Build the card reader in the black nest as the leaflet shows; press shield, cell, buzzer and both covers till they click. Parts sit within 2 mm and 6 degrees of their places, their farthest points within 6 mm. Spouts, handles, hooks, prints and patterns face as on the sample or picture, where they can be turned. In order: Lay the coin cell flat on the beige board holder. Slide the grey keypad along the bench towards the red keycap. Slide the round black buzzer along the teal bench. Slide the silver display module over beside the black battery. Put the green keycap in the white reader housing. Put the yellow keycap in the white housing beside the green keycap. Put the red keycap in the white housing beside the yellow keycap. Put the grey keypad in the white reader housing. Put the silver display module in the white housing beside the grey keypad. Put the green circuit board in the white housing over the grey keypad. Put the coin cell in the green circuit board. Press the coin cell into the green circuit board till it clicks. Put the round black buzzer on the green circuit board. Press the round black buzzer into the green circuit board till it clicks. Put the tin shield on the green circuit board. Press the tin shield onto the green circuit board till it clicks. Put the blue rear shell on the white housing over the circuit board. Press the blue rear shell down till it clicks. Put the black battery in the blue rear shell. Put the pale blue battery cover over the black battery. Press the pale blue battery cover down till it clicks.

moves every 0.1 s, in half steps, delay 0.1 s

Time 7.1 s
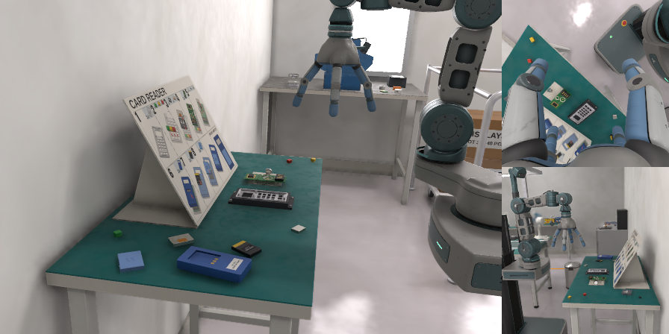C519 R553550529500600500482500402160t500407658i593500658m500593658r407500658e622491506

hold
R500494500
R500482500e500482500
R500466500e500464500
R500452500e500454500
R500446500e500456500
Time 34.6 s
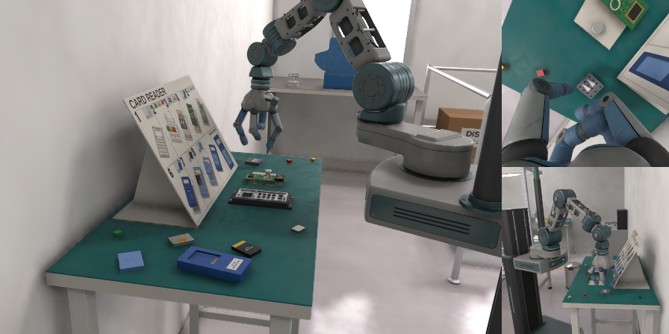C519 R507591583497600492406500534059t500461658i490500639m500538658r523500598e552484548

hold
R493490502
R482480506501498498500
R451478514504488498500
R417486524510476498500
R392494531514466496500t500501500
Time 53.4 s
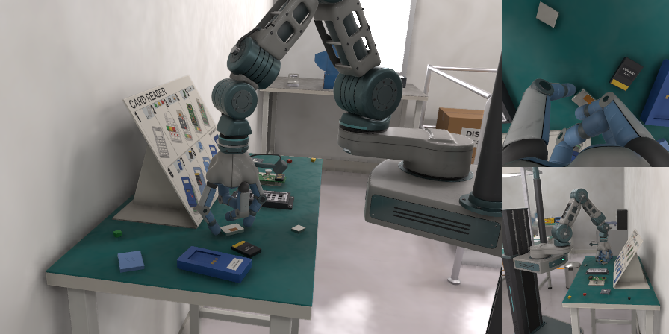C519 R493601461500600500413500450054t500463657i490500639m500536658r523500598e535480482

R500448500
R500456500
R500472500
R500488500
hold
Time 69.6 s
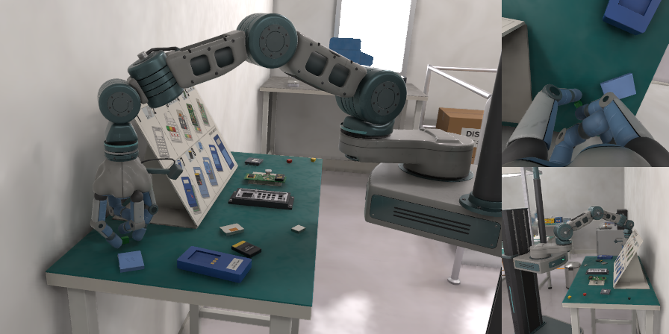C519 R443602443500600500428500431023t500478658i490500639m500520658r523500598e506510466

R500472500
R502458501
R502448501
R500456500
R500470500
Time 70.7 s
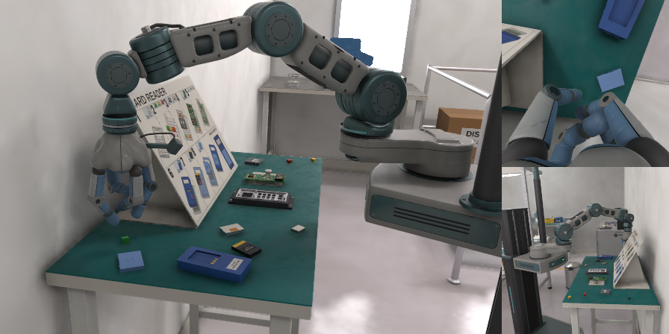C519 R443590443500600500428500431025t500478658i490500639m500522658r523500598e509505466

R509514489546522539500
R508528491559526548500
R508532494556522542500
R508526497543516529500
R504516501524510515500
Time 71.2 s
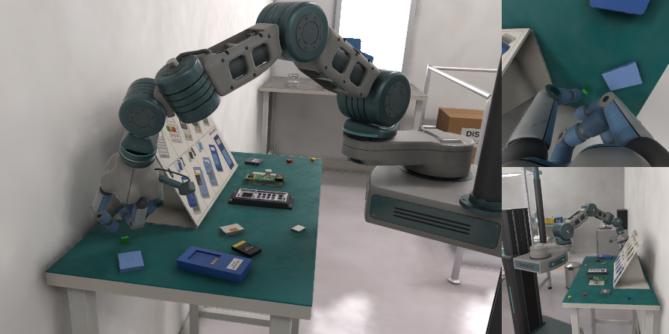C519 R443594442472589537417498444025t500478658i490500639m500522658r523500598e517507444

hold
hold
R502500501502500501500
hold
hold
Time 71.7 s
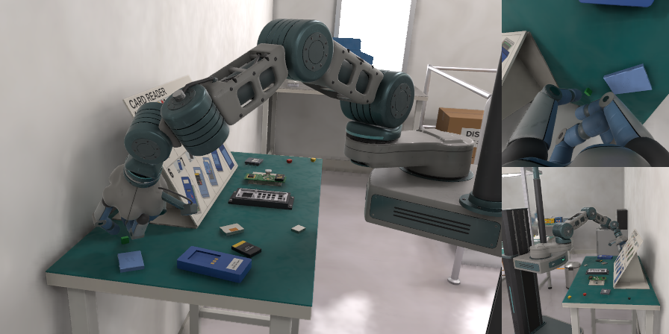C519 R443596443468582548415498448025t500478658i490500639m500522658r523500598e518512437

hold
R498508506
R494516510500498500500
R491526513500496500500
R492530512500494500500
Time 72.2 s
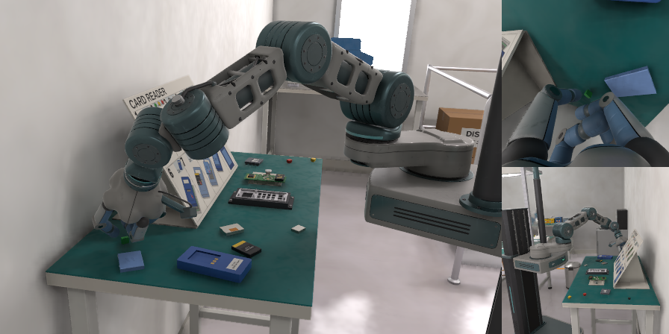C519 R443599444468582548415498447025t500478658i490500639m500522658r523500598e517513438

R496524507
R500514503500498500500
R500506500500498500500
R500502500
hold
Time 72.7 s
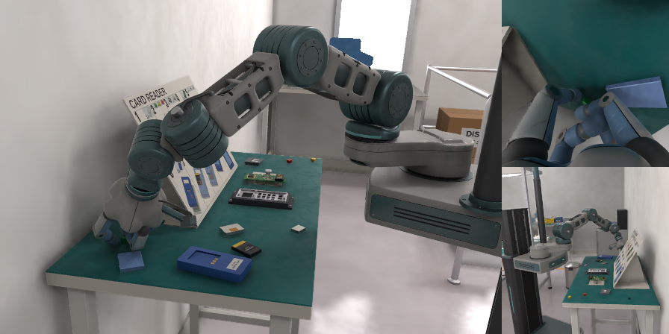C519 R442603445467582547417498444026t500478658i490500639m500522658r523500598e516515439

Rt500500499
hold
Rt500500499
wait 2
Rt500503501m500498500
R500498500
Rm500498500
Rt500503501m500498500
Rt500503501m500498500
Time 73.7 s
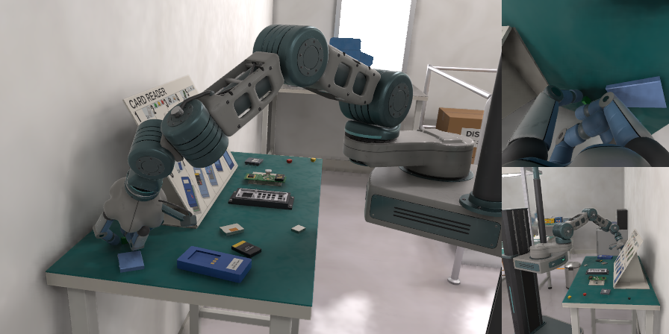C519 R442603445467582547417498444020t500481658i490500639m500520658r523500598e516515439

Rm500498500
Rt500503500m500498500
Rt500504500m500498500
Rt500505499m500498500
Rt500507497m500498500
Rm500498500
Rt500502498
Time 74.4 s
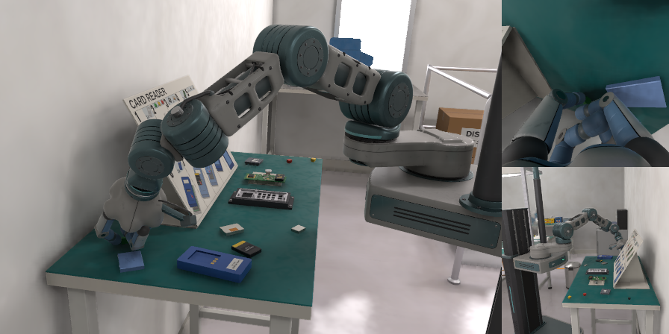C519 R442603445467582547417498444011t500488657i490500639m500518659r523500598e516515439

Rt500500499m500498500
R500498500497506500500t500497500
R503494500494512498500t500496500m500497500
R507490498490522494500t500496501
R510490495485530493500m500496499
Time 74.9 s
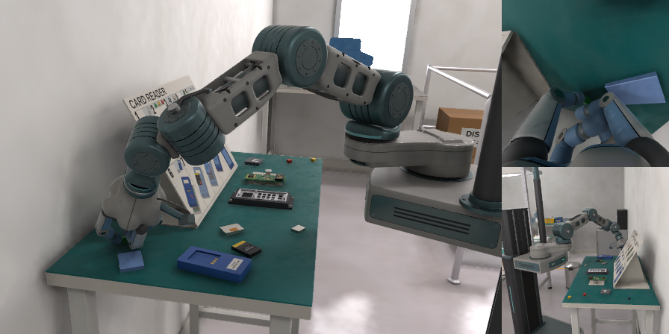C519 R443602445472584546412497452013t500484657i490500639m500516659r523500598e515515439

R512492495479538490500t500501501
R513494498477542491500t500503500
R507496498483528496500
Rt500505498m500499499
R502500501500502500500t500506498
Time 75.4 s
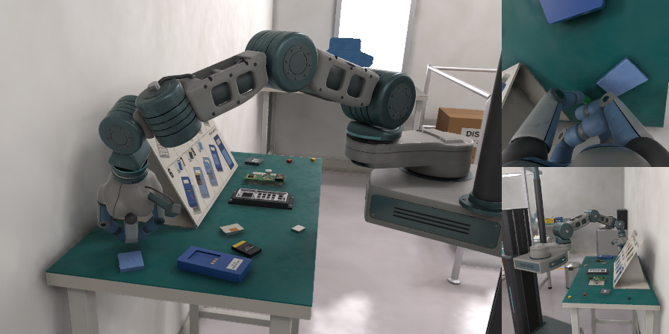C519 R445601444488592538403497476011t500485658i490500639m500515659r523500598e512517441

Rt500507497m500499499
Rm500497499
Rt500503498m500495498
R503500500496506499500t500500499
R507498498486520498500
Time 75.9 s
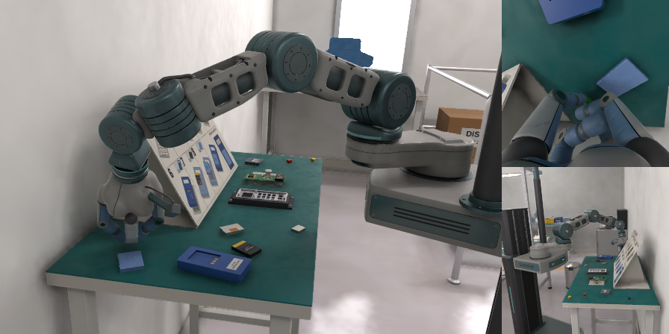C519 R445601444488592538403497477010t500489657i490500639m500518659r523500598e512517441

R511498499476534498500
R513498500470542498500
R516498500467542498500
R518498497466542503500
R520498498465540504500
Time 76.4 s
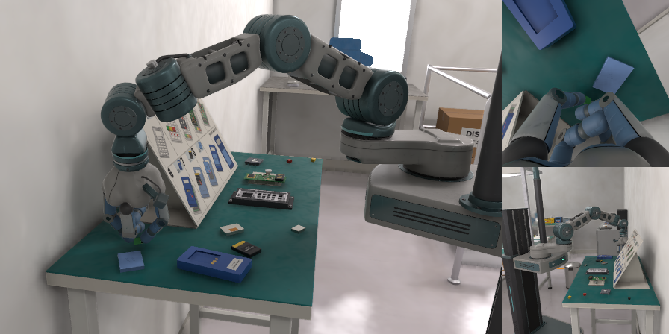C519 R449601443498598519401496510010t500487657i490500639m500517659r523500598e511511454

R521498497464540506500
R521498497462538510500
R521498497463538513500
R524498497463536516500
R524500497464536517500
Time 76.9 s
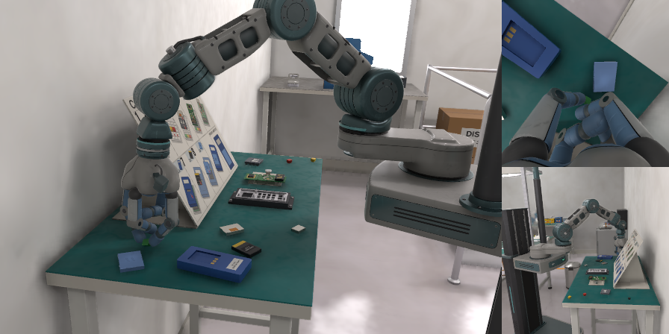C519 R454601441491599490411496545010t500487657i490500639m500517659r523500598e515498471

R524502497466534521500
R524504497466532524500
R525506495469530524500
R522508495475528523500
R517508496479522522500
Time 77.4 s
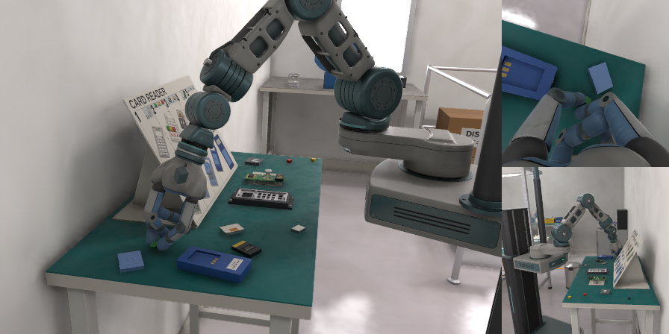C519 R460601440465588469429497571010t500487657i490500639m500517659r523500598e523489481

R513508498484514515500
R507508501491508511500
hold
Rt500499501m500497499
Rm500496498
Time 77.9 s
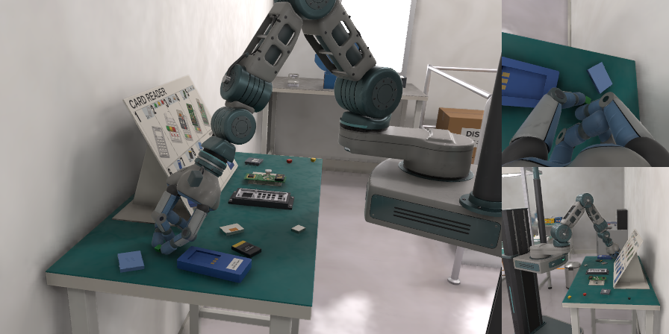C519 R461603439453581464437497578010t500487657i490500639m500516659r523500598e525489480

Rt500499502m500494498
hold
Rt500501501m500495498
Rt500501500
Rt500502498m500496498
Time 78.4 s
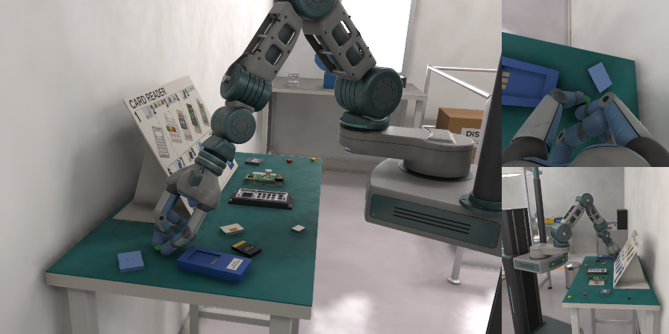C519 R461603439453581464437497578010t500486659i490500639m500515659r523500598e525489481

Rt500497500m500502500
Rt500497500
Rt500497500m500502500
Rt500497500m500502500
Rm500502500
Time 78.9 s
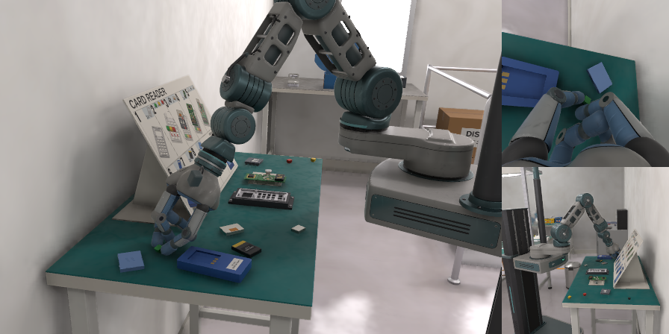C519 R461603439453581464437497578014t500484658i490500639m500517659r523500598e525489480

R501500498t500497500m500502500
Rm500502500
Rt500497500m500502500
Rt500497500m500502500
Rm500502500
Rt500497499m500503500
Rt500497500m500503500
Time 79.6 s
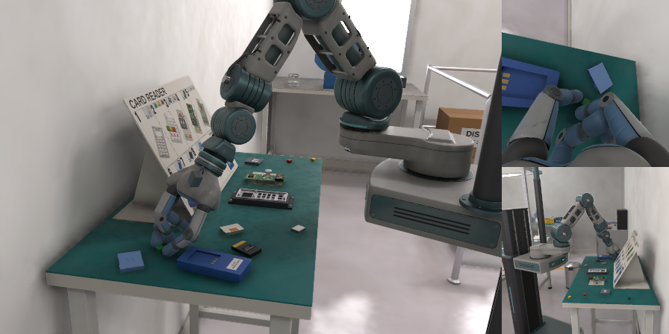C519 R462603439453581464437497578021t500480657i490500639m500520659r523500598e525489480

Rt500495501
R500498500503500497500t500494502
R498488499510500485500t500494502
R497476497520500470500t500493503
R493468496535500453500t500498501
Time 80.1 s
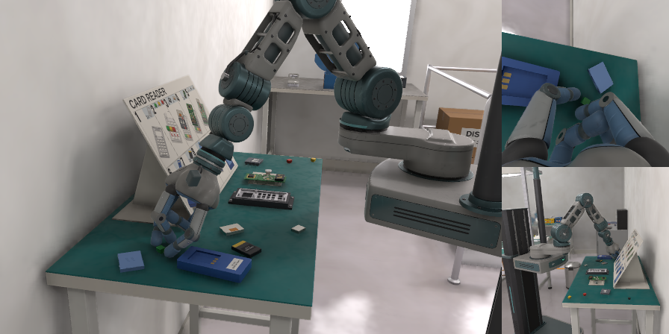C519 R462602439459586469437498577031t500473659i490500639m500523659r523500598e526487479

R493466496546500442500t500502499m500501499
R495470496543502447500t500505498
R498480496531502461500
R500490500517500477500
hold
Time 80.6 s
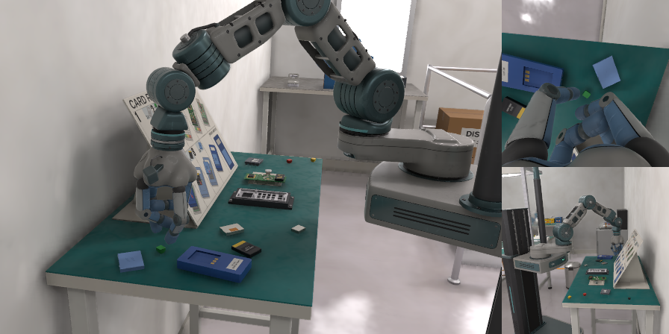C519 R461595439496600497437500577030t500474658i490500639m500524658r523500598e519492468

hold
hold
hold
Rt500494502i508500506m500507502r499500512
Rt500473506i549500525m500527506r465500552
Rt500450504i594500521m500551504r396500562
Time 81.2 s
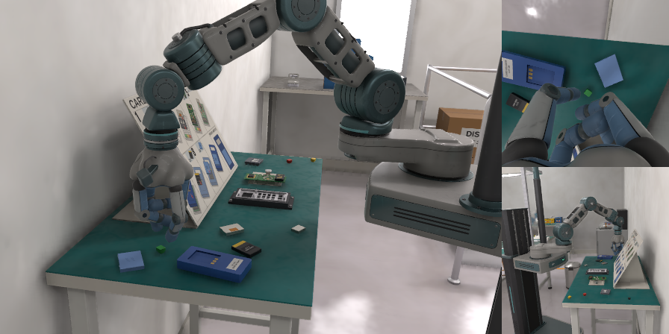C519 R461595439500600500436500577032t500474658i491500639m500525658r523500599e518494466

Rt500444498i619500494m500560498r368500542
Rt500456494i592500479m500548495r384500504
Rm500528494
Ri520500485r474500486
Ri508500493r486500490
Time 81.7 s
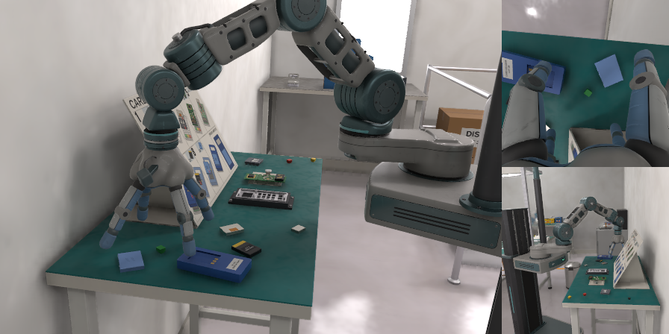C519 R461595439500600500436500577160t500409659i615500646m500590659r393500651e518494467

R500498500t500503499i505500496m500498499r488500491
R500486500t500512500m500488500
R500466500
R500436500t500511500m500489500
R498410499500502500500t500510499m500490499
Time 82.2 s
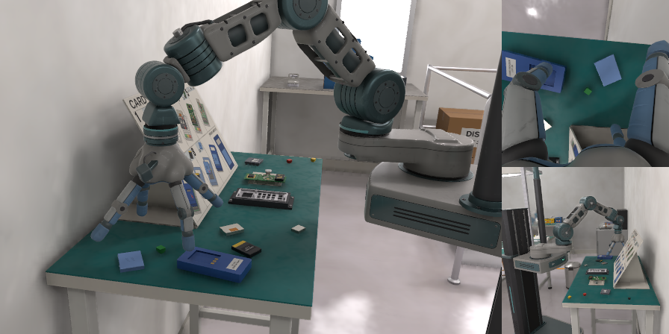C519 R461592439500600500436500577149t500417658i624500638m500584658r376500638e519493467

R498408493t500510499m500490499
R498424487501502498500t500511500m500489500
R494464479t500512500m500488500
R492504475t500513500m500488500
R493536489500502500500t500512500m500488500
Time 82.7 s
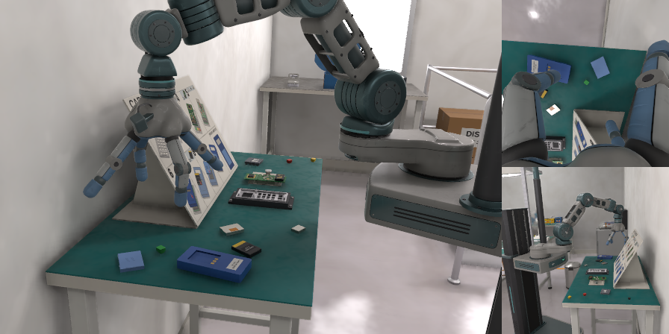C519 R461572436500600500437500578118t500432658i624500638m500570658r376500638e523488467

R497556513t500512500m500488500
R500578524t500512500m500488500
R500594516500502500500t500512497m500488500
R500592506t500512487m500488495
R500578503t500511480m500488486
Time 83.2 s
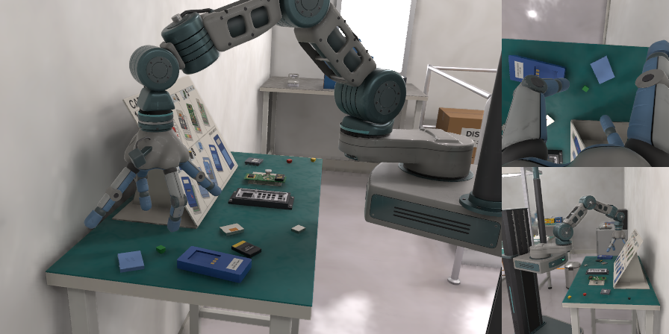C519 R460589438500600500439500579082t500452657i624500638m500552658r376500638e519493466

R500554503t500512474m500489480
R500538500t500511481m500487474
R501520498t500511490m500488481
R500506500t500510497m500489488
Rt500513499m500491495
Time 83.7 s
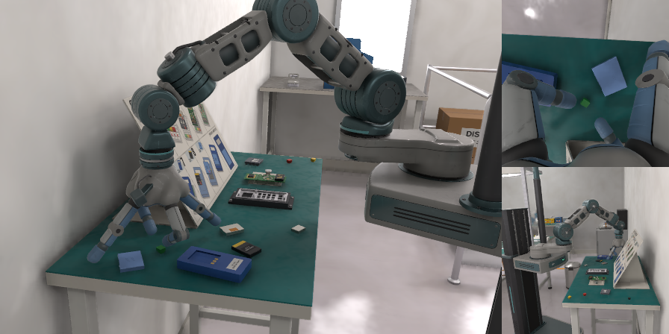C519 R460603438500600500439500579043t500470628i624500638m500533632r376500638e515499464

Rt500505499m500487498
Rt500505500m500492500
Rt500503500m500495500
Rt500501499m500499499
Rt500504497i498500502m500494495r502500502
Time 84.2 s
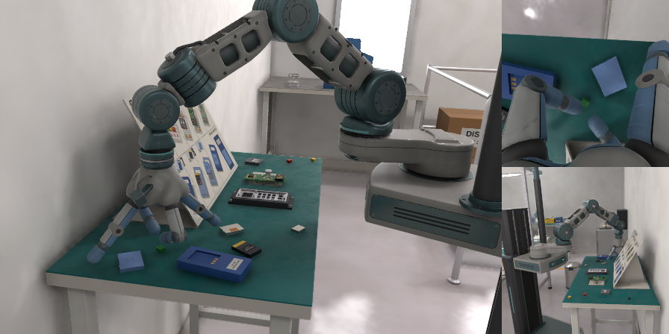C519 R460603438500600500439500579018t500482628i624500638m500520628r376500638e515499464

Rt500501499i499500500m500498498r501500500
R502506501t500504498i498500502m500494496r503500502
R502512501t500506496i495500504m500492494r505500505
R500520500t500499502i499500500m500501503r499500499
R500524500i502500498
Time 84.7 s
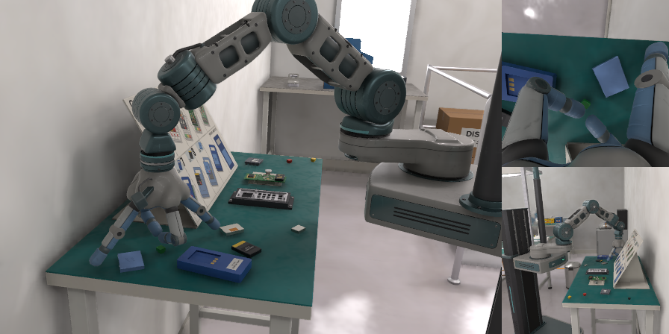C519 R460605438500600500439500579006t500487624i621500641m500512622r379500641e514499464

R501520498
R500514500
R500506500
Rr499500499
R500502500r498500498
hold
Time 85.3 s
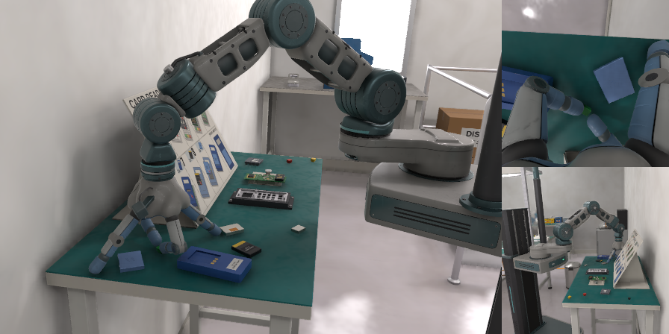C519 R460609438500600500439500579015t500483628i624500638m500517627r375500637e513501463

Rt500504500m500496500r501500500
Rt500505500m500495500r501500501
Rt500505500m500495500
Rt500505500m500495500
Rt500505500m500495500
Rt500501499i499500501m500499499r501500501
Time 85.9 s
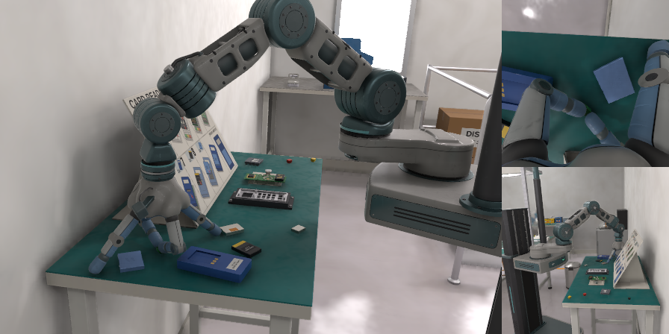C519 R460609438500600500439500579006t500488629i624500638m500513629r376500638e513501463

Ri497500503r502500502
Ri496500504m500498497
Rr503500503
Ri497500502
hold
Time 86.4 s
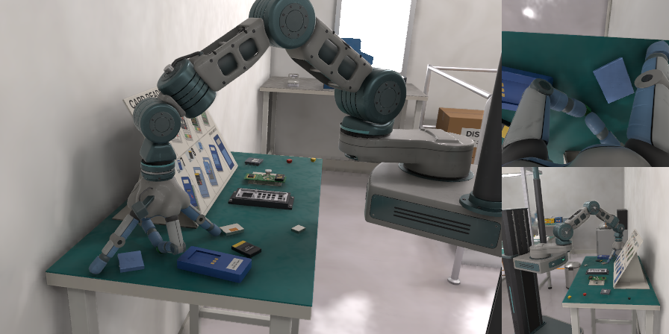C519 R460609438500600500439500579006t500488628i623500639m500513628r376500638e513501463

hold
R502490501
R507472501500502500500
R527462502
R553460506500504500500
R579470509500512500500
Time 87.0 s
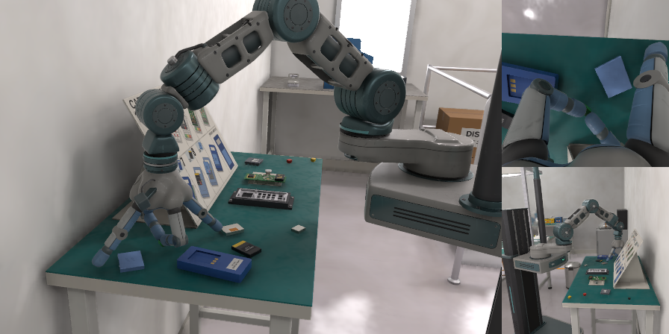C519 R462604438500600500439500580006t500488628i621500641m500513628r379500641e516497464

R600480512499522502500
R617490513499532502500
R628494517499538502500
R626498528499540502500
R616500546499538502500
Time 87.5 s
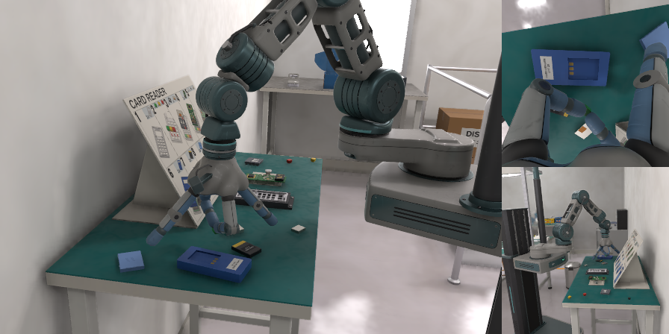C519 R489599441497600499459500591006t500488628i621500641m500513628r379500641e533482469

R598500570499536502500
R579500589499536502500e554476567
R557500609500538500500e545486589
R539500627502540501500e539494602
R529500635502540501500e540498605
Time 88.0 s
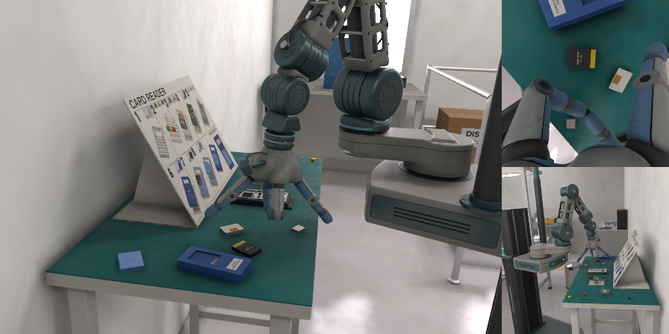C519 R514599464493600500497500600006t500488628i621500641m500513628r379500641e552473490

R526502636500538503500e542500599
R522506622500526503500e538504582
R518510602500512500500e528506566
R511514567501504498500e512510539
R504518535e495510515
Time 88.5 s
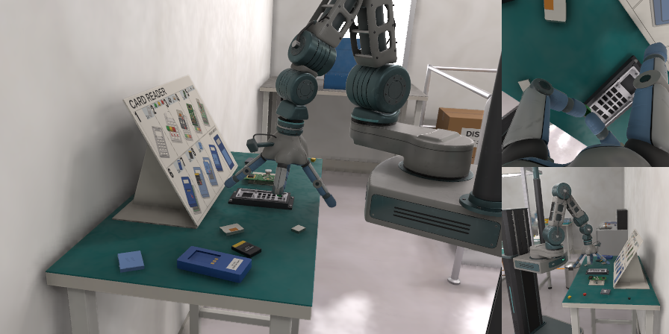C519 R519600493491600501520501598006t500488628i621500641m500513628r379500641e560474508

R500514513
hold
hold
hold
hold
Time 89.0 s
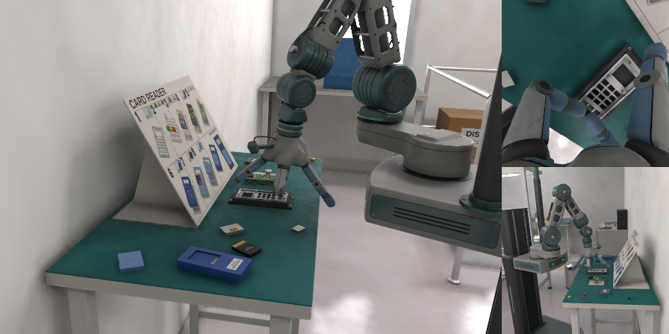C519 R520603498491600502520500598006t500488628i621500641m500513628r379500641e559475510

R500502500
R500504500500496500500
R498506499500494500500
R498508499e500508503
R501510498
R503510500
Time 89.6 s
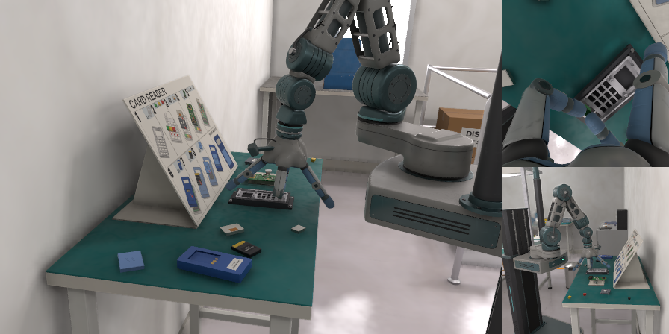C519 R520604498491600502518500598006t500488628i621500641m500513628r379500641e558477510

R498510499
R498510499
R500506500e505508504
R500504500
hold
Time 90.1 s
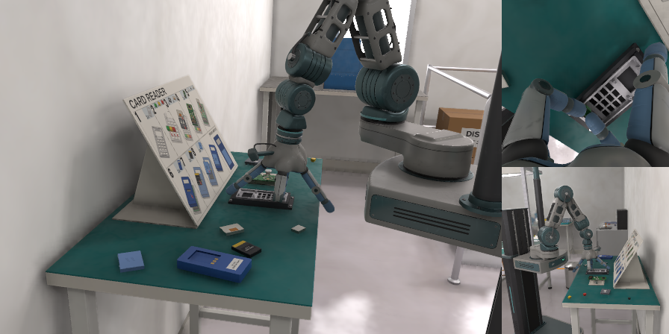C519 R520606498491600502518500598006t500488628i621500641m500513628r379500641e557478510

hold
hold
Rt500500499m500499499
Rt500499500m500501500
Rt500497500m500503500
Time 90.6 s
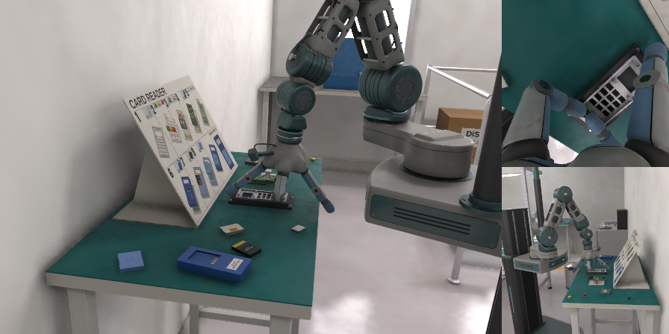C519 R520606498491600502518500598006t500488627i621500641m500513628r379500641e557478510

Rt500496500m500504500
Rm500503500
Rt500498501
R500498500e511504509
R500494500
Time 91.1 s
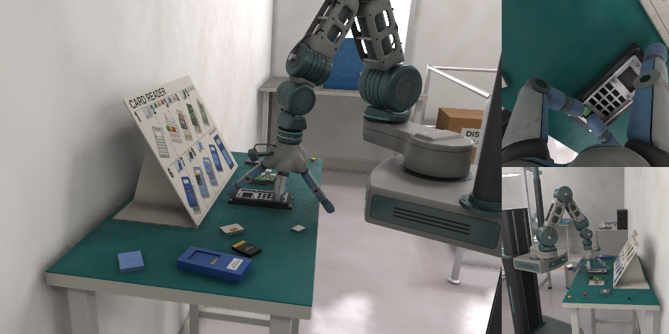C519 R520607498491600502518500598013t500485627i621500641m500517628r379500641e557478510

Rt500499501
Ri501500499r499500499
Ri502500498m500499500r498500498
hold
R500498500i502500498r498500498
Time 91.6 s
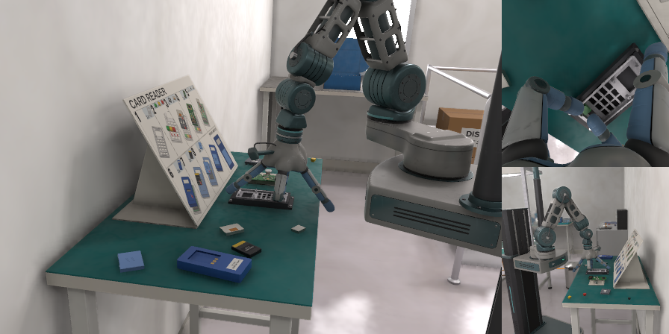C519 R520606498491600502518500598014t500484628i622500640m500517628r378500640e559479511

R500486503
R503472508i501500499r499500499
R514468539498502499500e545486536
R526472572498504499500e559488551
R538482603498510499500
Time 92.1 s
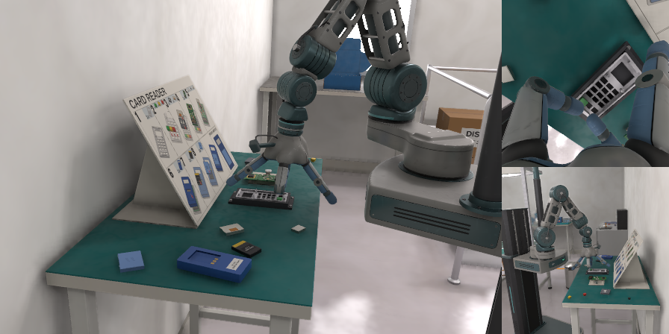C519 R521601501492600502518500598013t500484628i624500639m500516628r376500639e564477515

R545492620500516497500e558496555
R546498628501518496500e550502553
R547500630500520494500
R546500628498520496500
R546502628500520497500
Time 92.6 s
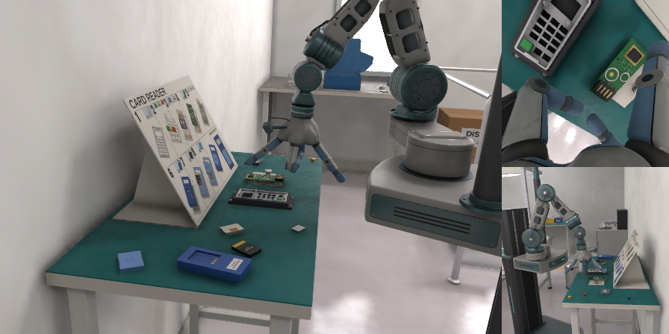C519 R532599532494600501531500595013t500484628i624500638m500516628r376500638e579476529

R547500630500522497500
R547500630500522497500
R546500628501520496500
R545500625501518496500
R542504612500512497500
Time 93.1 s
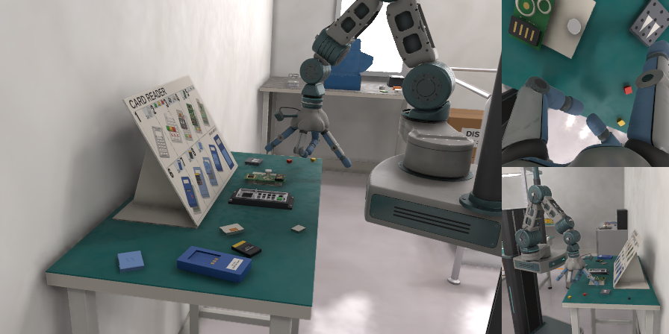C519 R546599570498600501550500587013t500484628i624500638m500516628r376500638e586479546

R534512592500506500500
R522518561
R511522528
R502516507501500498500
R499506502
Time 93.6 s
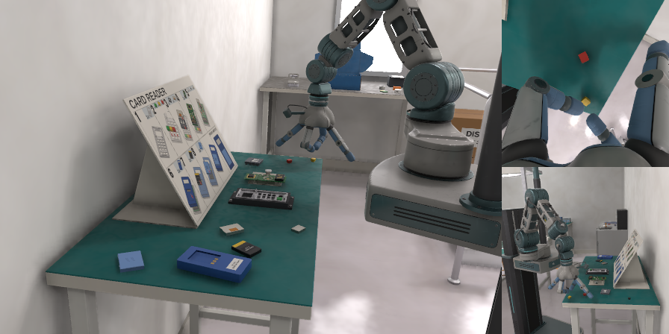C519 R552602587498600500554501584013t500484628i624500638m500516628r376500638e587482554

hold
hold
hold
R500514500
R500526500
R498528499
